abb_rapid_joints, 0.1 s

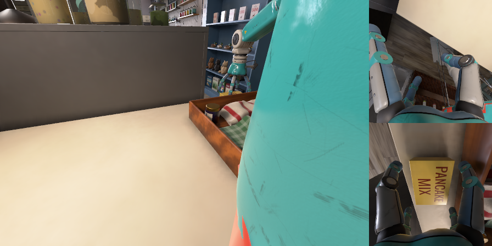R joints 26 91 -66 48 -58 63 45, 263 -789 62, 0 1 -100, -2 100 1, 126, tips 0 -71 123, 71 0 124, 0 71 123, -70 0 123. L joints 113 64 -108 127 -73 63 22, 350 202 228, 0 -1 -100, 59 -81 1, 58, tips 0 35 123, 97 0 108, 0 -36 123, -96 0 108. Torso joints 528. Base. Head -59 31. Camera 121 -77 294, 43 -73 -52, -86 -51 0
T_ROB_R: MoveAbsJ [26.1,91.2,-65.7,48.0,-57.5,63.1,44.8], vmax, fine, tool0;
T_ROB_R: g_MoveTo 126.1;
T_ROB_R: Set_thumb [0.0,-70.8,123.2];
T_ROB_R: Set_index [70.5,0.0,123.6];
T_ROB_R: Set_middle [0.0,70.5,123.1];
T_ROB_R: Set_ring [-70.4,0.0,123.1];
T_ROB_L: MoveAbsJ [113.5,64.2,-108.1,127.5,-73.4,62.8,21.5], vmax, fine, tool0;
T_ROB_L: g_MoveTo 58.3;
T_ROB_L: Set_thumb [0.0,35.5,122.7];
T_ROB_L: Set_index [96.5,0.0,108.3];
T_ROB_L: Set_middle [0.0,-36.2,123.0];
T_ROB_L: Set_ring [-96.5,0.0,108.3];
Set_torso [527.9];
Set_base [0.0,0.0,0.0];
Set_head [-59.5,31.5];

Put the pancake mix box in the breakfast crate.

T_ROB_R: MoveAbsJ [25.9,90.6,-65.7,47.5,-57.5,62.7,44.7], vmax, fine, tool0;
T_ROB_R: Set_thumb [0.0,-71.1,123.1];
T_ROB_R: Set_index [70.9,0.0,123.2];
T_ROB_R: Set_middle [0.0,71.2,123.0];
T_ROB_R: Set_ring [-70.7,0.0,123.0];
T_ROB_L: Set_thumb [0.0,35.2,123.2];
T_ROB_L: Set_index [95.7,0.0,108.7];
T_ROB_L: Set_middle [0.0,-35.9,123.0];
T_ROB_L: Set_ring [-95.6,0.0,108.8];
